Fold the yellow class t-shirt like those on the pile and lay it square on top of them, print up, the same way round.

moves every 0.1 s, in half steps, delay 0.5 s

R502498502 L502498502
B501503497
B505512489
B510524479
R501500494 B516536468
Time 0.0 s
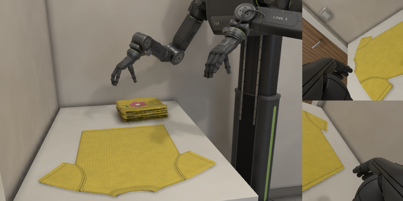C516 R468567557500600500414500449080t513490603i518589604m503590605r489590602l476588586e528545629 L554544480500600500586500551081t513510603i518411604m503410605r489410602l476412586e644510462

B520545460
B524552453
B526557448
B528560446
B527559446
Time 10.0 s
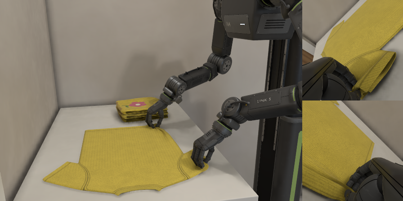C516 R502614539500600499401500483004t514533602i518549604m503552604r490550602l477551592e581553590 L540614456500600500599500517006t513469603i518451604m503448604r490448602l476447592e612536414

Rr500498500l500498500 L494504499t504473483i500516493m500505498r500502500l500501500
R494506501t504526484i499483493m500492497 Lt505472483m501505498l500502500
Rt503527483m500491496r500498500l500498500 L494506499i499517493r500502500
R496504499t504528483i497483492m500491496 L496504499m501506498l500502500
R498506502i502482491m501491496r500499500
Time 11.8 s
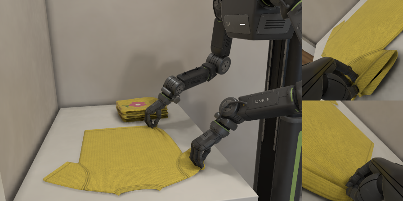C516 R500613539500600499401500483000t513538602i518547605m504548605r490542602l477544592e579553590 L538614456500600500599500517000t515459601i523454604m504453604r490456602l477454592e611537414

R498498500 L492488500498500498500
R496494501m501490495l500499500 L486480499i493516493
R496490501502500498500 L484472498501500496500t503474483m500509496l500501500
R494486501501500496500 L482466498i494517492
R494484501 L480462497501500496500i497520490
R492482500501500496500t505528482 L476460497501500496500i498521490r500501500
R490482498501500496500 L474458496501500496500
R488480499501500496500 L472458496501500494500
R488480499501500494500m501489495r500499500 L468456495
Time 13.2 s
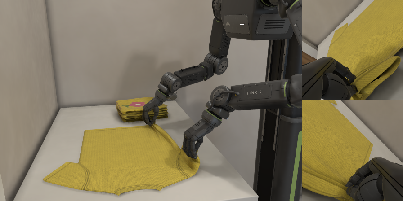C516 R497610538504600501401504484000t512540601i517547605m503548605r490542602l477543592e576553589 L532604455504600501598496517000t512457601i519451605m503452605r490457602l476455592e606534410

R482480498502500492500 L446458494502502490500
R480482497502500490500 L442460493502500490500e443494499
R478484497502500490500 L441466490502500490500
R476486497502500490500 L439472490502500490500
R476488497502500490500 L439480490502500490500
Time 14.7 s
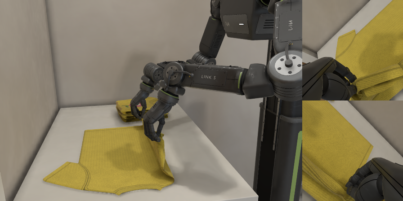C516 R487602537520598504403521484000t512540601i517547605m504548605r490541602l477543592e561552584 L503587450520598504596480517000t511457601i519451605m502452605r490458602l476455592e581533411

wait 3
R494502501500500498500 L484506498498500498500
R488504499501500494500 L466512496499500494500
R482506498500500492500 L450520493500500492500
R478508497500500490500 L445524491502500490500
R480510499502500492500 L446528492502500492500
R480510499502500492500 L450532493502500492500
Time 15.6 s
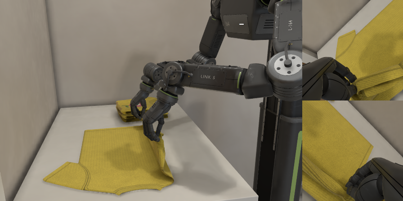C516 R487602537520598504403521484000t512540601i517547605m504548605r490541602l477543592e561552584 L503587450520598504596480517000t511457601i519451605m502452605r490458602l476455592e580533411

R484512498502500492500 L452534493501500494500
R484512498502500492500 L456534494499500494500
R486514499 L458536495499500494500
R486512499501500494500 L462536495499500494500
R490514500 L466536496501500496500
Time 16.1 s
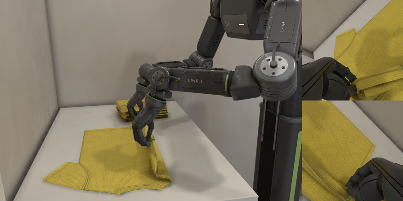C516 R483603536526597505405526484000t512540601i518547605m504548605r490541602l477543592e555551581 L494591449526597505595474516000t511457601i519451605m502452605r490458602l476455592e571535417

R490512500501500496500 L470534495501500496500
R492512500501500496500 L474534496
R492512498501500496500 L478532497501500496500
R494512499 L482530498
R494510499500500498500 L484528498
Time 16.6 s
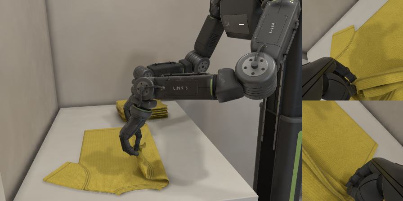C516 R480606536530595506406530485000t512540601i518547605m504548605r490541602l477543592e552550579 L486598448530595505594469516000t511457601i519451605m502452605r490458602l476455592e564535422

R496510501500500498500 L486526499
R498508502 L490522498498500498500
R500506502500500498500 L494514499
R500502500
L500502500
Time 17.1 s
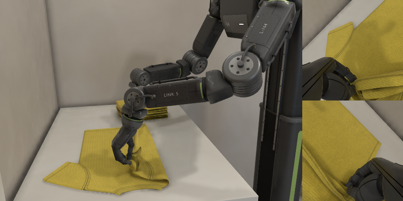C516 R478609536533594506407533485000t512541601i518547605m504548605r490541602l477543592e549549576 L480605447533594506593466516000t511457601i519451605m502452605r490458602l476455592e557535429

hold
hold
hold
hold
hold
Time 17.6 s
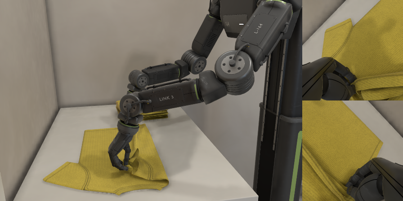C516 R477610536534594506407534485000t512541601i518547605m504548605r490541602l477543592e548548576 L478609446534594505592465516000t511457601i519451605m502452605r490458602l476455592e555535432

hold
R504496501 L503496503
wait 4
R498500502t505524485i499481491m500489495r500501500 L500498500t506478486i497520491m502509496
R496498501t502511494i499489495m499494497r500504500l500504500 L496498499t503491495i498512495m502505498r500497500l500497500
R494498499t501494501i500500499m499500499r500507500l500506500 L494496499t501509502i498502499m501499500r500493500l500495500
R492496498t500489503i500502500m500501500r500507500 L494496499t500514504i498499500m500499500r500493500l500494500
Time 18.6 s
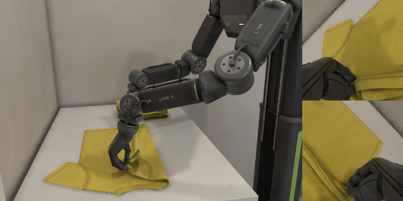C516 R478610536534594506407534485000t512541601i518547605m504548605r490541602l477543592e548549576 L478609447534594505592465516000t511457601i519451605m502452605r490458602l476455592e555535432

R492496498t501483503i500507500m500506500r500508500l500506500 L494496499t501520504i498495500m500494500r500492500l500493500
R492496498t501487503i500505501m500504501r500505500l500505500 L492496498i499496500m500497500r500496500l500496500
R494496499t500491501i500507500m500506500r500507500l500507500 L492496498t501510501i500493500m500494500r500494500l500493500
R494496499t500498500i500502500m500502500r500504500 L492496500t500501500i500498500m500498500r500497500l500497500
R494496501t500496500i500505500m500505500r500506500l500507500 L494498499t500503500i500495500m500495500r500494500l501493500
R494496501t500499500i500502500m500502500r500502500l500504500 L494498501t500501500i500498500m500498500r500497500l501497500
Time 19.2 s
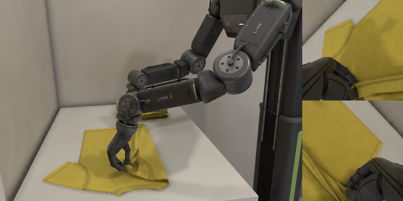C516 R476610536534594507407535485002t512534603i517548605m503549605r490548602l477548592e547548575 L477609446534594505592465516002t512466603i518451605m503451605r490451602l476450592e554535433

R492496500t500495500i500506500m500506500r500506500l500506500 L494496501t500505500i500494500m500494500r500494500l500494500
R492496498t500498500i500502500m500502500r500502500l500502500 L494496501t500502500i500498500m500498500r500498500l500498500
R492498498t500494500i500506500m500506500r500506500l501506500 L494496499t500506500i500494500m500494500r500494500l500494500
R494498499t500498500i500501500m500502500r500502500l501502500 L492496498t500502500i500499500m500498500r500498500l500498500
R494498499t500494500i500506500m500506500r500506500l500506500e485494501 L492496498t500506500i500494500m500494500r500494500l500494500
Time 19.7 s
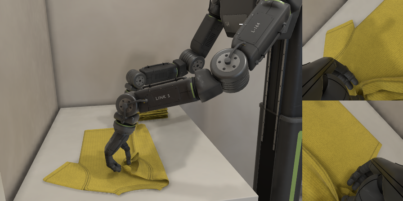C516 R475609535534594507407535485022t513522605i517557605m503556605r490557602l476558592e545547574 L475608446534594505592465516022t513478605i517443605m503443605r490443602l477441592e552534434

R494496501e483492504 L494496499
Rt500496500l500504500e485492505
hold
R500498500
L502498500
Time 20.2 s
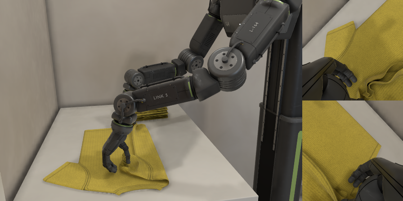C516 R473609535534594506407535485031t513517605i517562605m503562605r490562602l477564592e544547573 L474608446534594505592465516032t513483605i518439605m503438605r490438602l477436592e551533435

hold
hold
R505500503498500510500 L509500504500500510500
R509500506496498519500 L517500508497500520500
R510502509494498527500 L524502512497500530500
R510500509493498531500 L526500514496500534500
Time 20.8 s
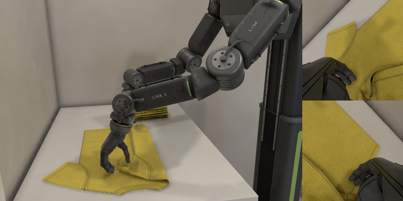C516 R472609535534594506407534485040t512513605i518566605m503566605r490566602l477568592e542546574 L473608445534594505592465516040t512487605i518434605m503434605r490434602l477432592e550533436

R508502508492500533500 L522502513496500534500
R506504508492500533500 L514506509497500532500
R506508508493500531500 L508508508495500532500e540518489
R505508507495500530500 L505510505495500530500
R499506504497500522500 L495506503497500524500
R491502502 L486504499
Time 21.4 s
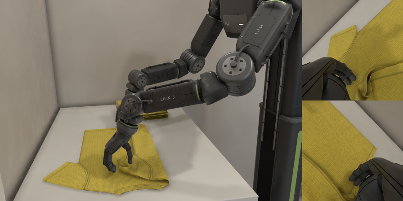C516 R473609536523597504404523483040t512513605i518566605m503566605r490566602l477568592e548548578 L475608447522597504596477516040t512487605i518434605m503434605r490434602l477432592e557536431

R482500498 L477502495
R478500497 L471500493
R478500497500500502500 L469500493
R480498497 L469498493
R480498497 L469498493
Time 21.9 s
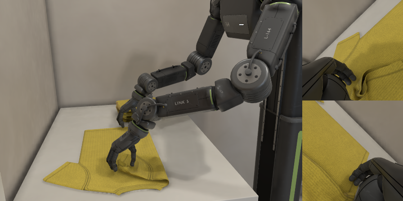C516 R472610537502600500402502483040t512513605i518566605m503566605r490566602l477568592e556551582 L475610448501600501599499517040t512487605i518434605m503434605r490434602l477432592e565540429

R479498495 L469496493
R478500497 L469498491
R478498497 L469498493
R478498497 L469498493
R481498496 L469498493
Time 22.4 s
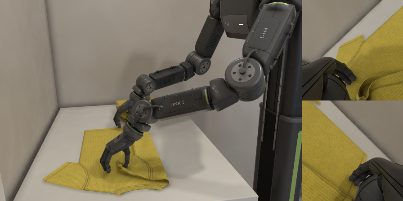C516 R469611536500600500401500483040t512513605i518566605m503566605r490566602l477568592e554550580 L470611447500600501599500517040t512487605i518434605m503434605r490434602l477432592e561539431

R481498496 L469498493
R481496496 L469494493
R483484494 L471482493
R483468494 L475466494
R485454493 L474454496
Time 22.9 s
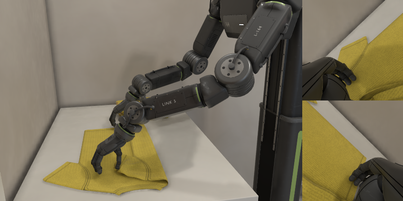C516 R464611536500600500401500483040t512513605i518566605m503566605r490566602l477568592e550549578 L464611445500600501599500517040t512487605i518434605m503434605r490434602l477432592e555537435

R488448491 L476448497
R488446491 L476446497
R488448491 L479448495
R491460494 L484462496
hold
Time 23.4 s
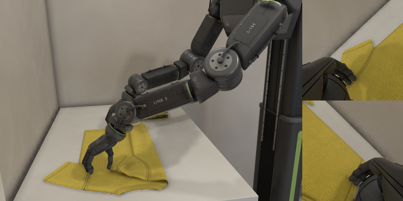C516 R460608534500600500401500483040t512513605i518566605m503566605r490566602l477568592e546548576 L457608444499600501599500517040t512487605i518434605m503434605r490434602l477432592e548533438

hold
hold
hold
hold
hold
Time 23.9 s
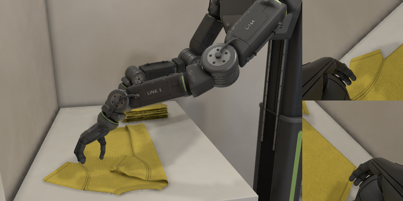C516 R457600533500600500401500483040t512513605i518566605m503566605r490566602l477568592e544547576 L452600443499600501599500517040t512487605i518434605m503434605r490434602l477432592e546531437

B501500500
B507500500
B518500500
B531500500
B540500500
B544500500
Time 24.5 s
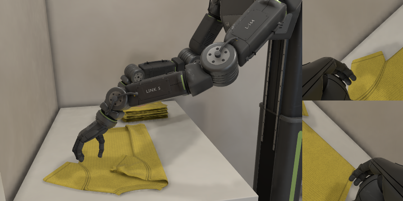C516 R457598533500600500401500483040t512513605i518566605m503566605r490566602l477568592e544547576 L452599443499600501599501517040t512487605i518434605m503434605r490434602l477432592e546530437

B542500500
B536500500
B525500500
B511500500
L510492502
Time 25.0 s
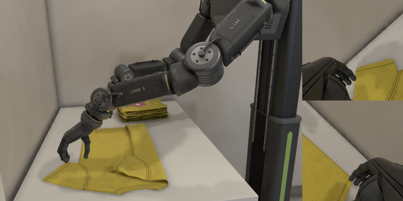C516 R444599530500600500401500483040t512513605i518566605m503566605r490566602l477568592e532546574 L439599440499600501599500517040t512487605i518434605m503434605r490434602l477432592e534530435

hold
hold
R496502499
hold
hold
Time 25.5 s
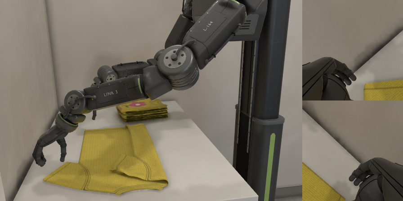C516 R430599528500600500401500483040t512513605i518566605m503566605r490566602l477568592e518547572 L425599438500600501599500517040t512487605i518434605m503434605r490434602l477432592e520530432

hold
hold
hold
hold
hold
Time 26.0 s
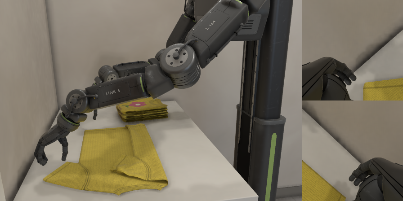C516 R430599528500600500401500483040t512513605i518566605m503566605r490566602l477568592e517547572 L425599438500600501599500517040t512487605i518434605m503434605r490434602l477432592e519530432

R502502500 L502502500
R502514500e498516498 L504514501e497516503
R504532501e497534497 L504532501e497534503
R502548500e497550497 L504548501e497550503
R502554500e496556499 L502552500e496554501
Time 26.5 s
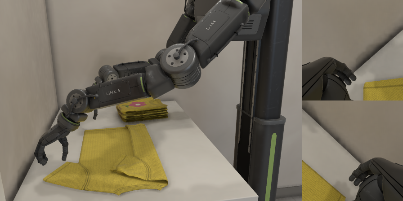C516 R430599528500600500401500483040t512513605i518566605m503566605r490566602l477568592e517547572 L425599438499600501599500517040t512487605i518434605m503434605r490434602l477432592e520530432

R500546500e496546499 L502544500e496546501
R502528500e496530499 Le498528502
hold
L504502501
hold
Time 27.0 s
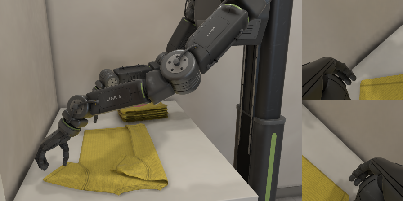C516 R431604528500600500401500483040t512513605i518566605m503566605r490566602l477568592e517550572 L426604438499600501599500517040t512487605i518434605m503434605r490434602l477432592e520534432

hold
hold
hold
R504502501 L502502502
R508506500 L501506504
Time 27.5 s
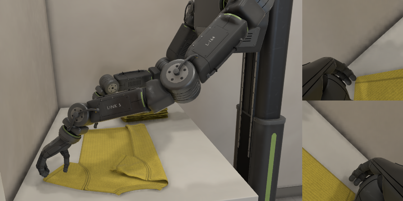C516 R430608528500600500401500483040t512513605i518566605m503566605r490566602l477568592e517557572 L426608438499600501599501517040t512487605i518434605m503434605r490434602l477432592e520540432

R513510499 L501510506
R515514499 L501514506498500500500
R515514499 L500514508
R513512499 L501512506
hold
R506504499 L502502502
L503500503500500500500
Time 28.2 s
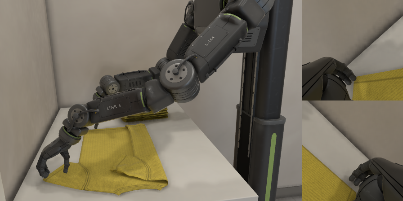C516 R431610528500600500401500483040t512513605i518566605m503566605r490566602l477568592e518557572 L425610439499600501599500517040t512487605i518434605m503434605r490434602l477432592e519540434

hold
L504498501
hold
hold
hold
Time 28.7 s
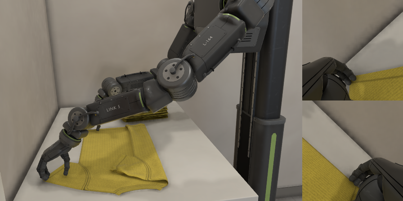C516 R433612528500600500401500483040t512513605i518566605m503566605r490566602l477568592e520558572 L425612439500600500599500517040t512487605i518434605m503434605r490434602l477432592e518540436

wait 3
R502500500
R502502500 L504500501
R502506500 L504504501
R502508500 L504506501
R502508500 L502506500
R502508500 L502506500
R502506500 L502506500
R502508500 L504508501
hold
R500506500
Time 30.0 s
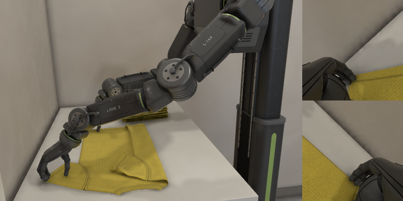C516 R433613528500600500401500483040t512513605i518566605m503566605r490566602l477568592e520558572 L425613439500600500599500517040t512487605i518434605m503434605r490434602l477432592e518540436

Rm500501500
hold
Rt501499500
Lt501501500
Lm501499501
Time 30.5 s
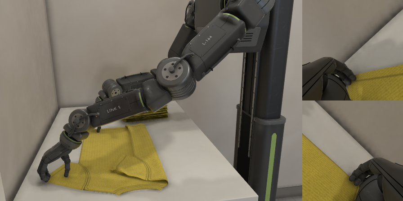C516 R433613528500600500401500483040t512513604i517566605m503566605r490566602l477568592e519558571 L425613440500600500599500517040t512487605i517434605m503434605r490434602l477432592e517539438

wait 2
Lt501500500
Ri501500500m501501501 Li501499500
Rt501502500i500499500m500499501r500499500l500498500 Lt501498500i500501500m500501500r500502500l500502500
R504504501t501507500i500497500m500499500r500494500l500494500 L506506501t501494500i500503500r500506500l500506500
R506506501t501516498i500492499m500496499 L508506502t501486498i500507499m500504499
R508506502t502526493i500486497m500493498l500495500 L510506500t502475494i500513498m500507499
R508504502t503532489i499483496m500490498r500496500l500496500 L510504500t503466488i499518496m500511498r500503500l500503500
R508504502t502521492m500492499r500495500l500495500 L510504500t503475490i499515496m500509498r500504500l500504500
R510502502t500505499i500494499m500495500r500494500l500494500 L510502500t501491497i500508498m500507499r500507500l500507500
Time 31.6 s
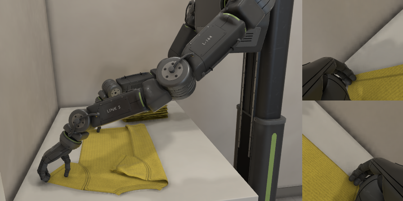C516 R433613528500600500401500483039t513513604i518565605m503565605r490564602l477566592e519558571 L425613440499600500599501517039t512487604i518435605m504435605r490436602l477434592e517540438

R512502503t500498502i500496500m500497501r500494500l500494500 L512502501t500501502i500505500m500503501r500507500l500507500
R512504503t500495503i500497500r500495500l500495500 L512504501t500504503i500503500m500501501
R510506502t499494503i500498500m500499501r500496500l500496500 L512506501t499507503i500501500m500499501r500502500l500502500
R510506502t499495503r500497500l500497500 L512506501t499510504i500498501m500498501r500499500l500499500
R510506502t499495502i500500501r500499500l500499500 L512506501t499512504i500496502r500497500l500497500
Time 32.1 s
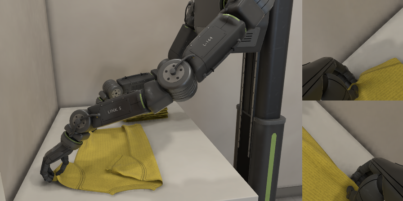C516 R434614528500600500401500483002t514539598i517552603m503555603r490557602l477559592e520558571 L426614440500600500599500517000t514459598i517448603m504446603r490442602l477441592e518540437

R510506502t499492503i500503502r500503500l500503500 L512506501m500499502r500499500l500499500
R510506502t500497501i500502501m500501501r500499500l501500500 L512506501t500502501i500498501m500499501r500503500l500503500
R510508502t500505499i500498499m500499500l500499500 L512508501t500493498i500503499m500501500r500504500
R510508502t501514495i500493498m500496499l500497500 L512508501t502482493i500509497m500504498r500504500
R510506502t502519491i500489496m500494498 L512506501t503475488i500514495m500507497l501502500
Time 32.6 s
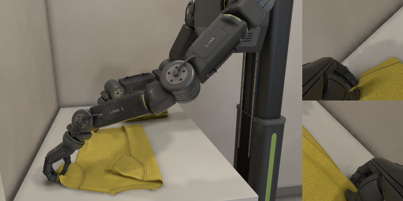C516 R435614528499600500401499483006t513533602i517551604m504553604r490550602l477552592e521559572 L427614440499600500599501517009t513469603i517448604m504446604r490447602l476445592e520542435

R510506502t504525485i500486494m500492497r500499500 L512506503t504474485i500514494m500508497
R510506502t504525485i500485494 L512504503i499514494m500506498
R510506502t504525484i499484493m500492497 L512506503t504479487i499515494m500505499r500501500l500501500
R510506502t504526484i498483493r500499500l500499500 L510506500t504479487i499517493m500506498r500502500l500502500
R510506502m501491497 L510506500
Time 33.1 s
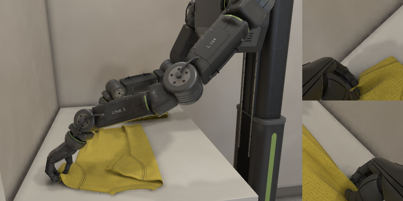C516 R437614528499600500401499483002t513536602i517550604m503552604r490549602l477551592e522559573 L429614440499600500599501517000t514462601i517451603m504449603r489450602l476448592e521542434

R510506502i500482493r500499500 L512506501t504479487i497518493m500507498r500503500l500503500
Rt505526484m501491497r500499500l500499500 L510506502t503479487
R507506504t506526483r500498500l500499500 Lr500502500l500502500
Rt506527483i503481492m500491496l500498500 Lt502480486m501506497r500502500l500502500
Lt502479486i492517493r500502500l500502500
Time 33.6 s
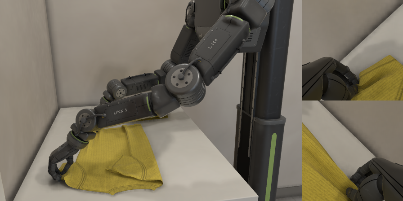C516 R438614528499600500402499483000t512538601i515551604m503551604r490548602l477550592e523559573 L430614440499600500599501517000t515457599i521451604m503452603r490452602l477450592e523543433

hold
Rt506527483
Ri503480492 Lt502479485i492518492m500507497r500501500l500501500
hold
Rm501491496 Lr500501500l500501500
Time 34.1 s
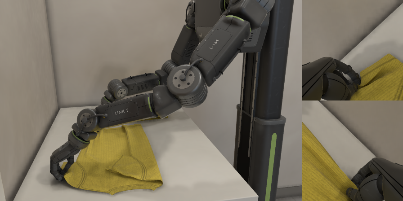C516 R439614528499600500402499483000t512538601i514551604m503550604r490546602l476548592e524560574 L431614440499600500599501517000t516455599i524452604m504455603r489455602l477453592e524544432

Rm501490496 Lt503480486i494518491
Lr500501500l500501500
Li495519491
Rr500499500 Li497521490
Lm502508497
hold
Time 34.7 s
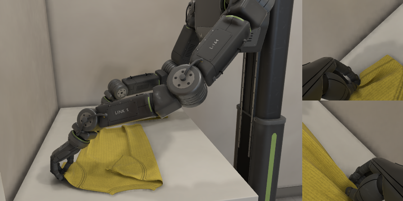C516 R439614529499600500401499483000t514538601i519551605m503550604r490546602l476547592e524560574 L431613441499600500599501517000t515453599i522453605m503455603r489457602l477455592e524544432

hold
R502504498 L506502499r500501500
R504500499 L510494500t505480486l500501500
R506496499 L514486501
R508490500500500500500 L516476502
R508486502500500502500 L520466503500500502500t505480485i497522489m501509496
R510480502499500504500 L524462503499500504500
R510478502499500506500t503528482i497480491 L528458504499500506500
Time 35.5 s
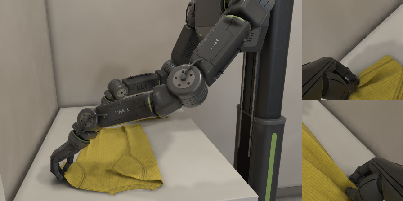C516 R439614529499600500401499483000t514538602i519550605m503550604r490545602l476547592e524560574 L431613441499600500599501517000t513452599i520452606m503455604r489458603l477456592e524544432

R512478503l500499500 L529458507499500506500
R512478503499500506500 L532456505499500506500
R512478503498500508500m501489496r500499500 L536456506498500508500
R514476503498500508500i494484492m501488495 L539454507498500508500
R516476504498500510500 L543454508498500508500
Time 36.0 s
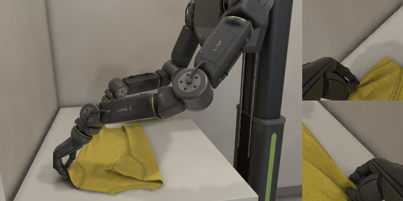C516 R440612529499600500402499483000t514538601i519551605m503550604r490545602l476547592e526560575 L434609441499600500599501517000t512451599i519451606m502455604r489459602l476457592e528545427

R516476504498500510500l501499500 L545452508498500510500
R518476504498500510500i495483492 L549456509498500510500
R518478504497500512500 L553458510497500512500i498523489
R518478504499500512500 L555462511499500512500
R520482503499500512500 L557466511499500512500
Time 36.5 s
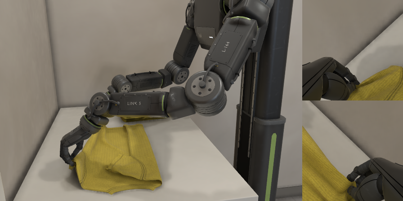C516 R441608529495600499402494483000t512542600i522547604m503551605r490545602l476547592e529561577 L439601442494600499598506517000t512451598i518451606m502454604r489459602l476457592e536546421

R519486504497500512500 L557474509499500512500r500501500e547498474
R516490504 L543484508
R510494502499500506500
hold
L503498503
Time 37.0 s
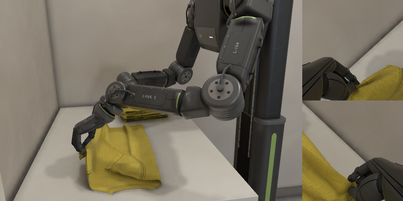C516 R444603530488599498402487483000t511542600i521547604m503551605r490544602l477546592e533561580 L448592443487599497598513517000t512451598i518451606m502454604r489459602l476457592e545547415

hold
hold
hold
hold
hold
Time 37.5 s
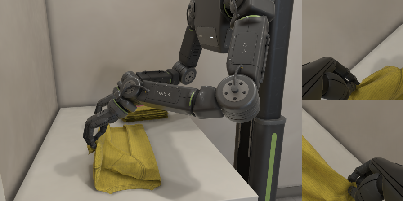C516 R446601530482598497403482483000t511542600i521547604m503551605r490544602l477546592e537562581 L455589445482598497597518517000t512451599i518451606m502455604r489459603l476457592e552547412

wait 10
R505494503499500506500 L510500502499500504500
R509490504497500514500 L518500504499500506500
R513486505496500518500 L523502505498500508500
R516484504495500521500 L527500506498500508500
R515484506497500522500 L527502506498500510500
R516486504497502522500 L527502506498500510500
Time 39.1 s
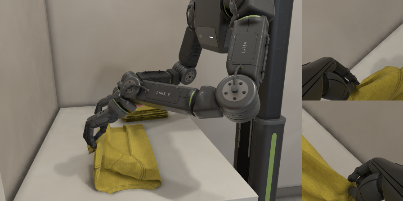C516 R446602530482598497403482483000t511542600i521547604m503551605r490544602l477546592e537562581 L455589445482598497597518517000t512451599i518451606m502455604r489459602l476457592e552547412

R513486505497502522500 L527502506498500510500
R516486504495500521500 L528502504498500508500
R518488504495500521500 L527504506498500508500
R521490505495500521500 L527508506498500510500
R523494505497500520500e546504496 L527512506498500510500
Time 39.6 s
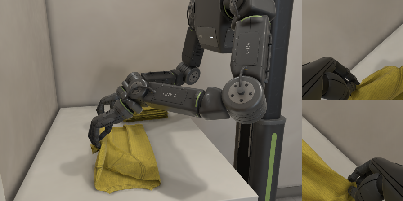C516 R448599531470595495406470484000t511542600i521547604m503551605r490544602l477546592e544563582 L460590446477597496596523517000t512451599i518451606m502454604r489459602l476457592e557548411

R525496506497500520500e547502492 L527512506498500510500
R526498504497500520500 L527514506498500510500
R525498506496500519500 L525512506498500510500
R527498506496500519500 L527514506498500510500
R525498506498500518500e548500480 L525512506498500510500
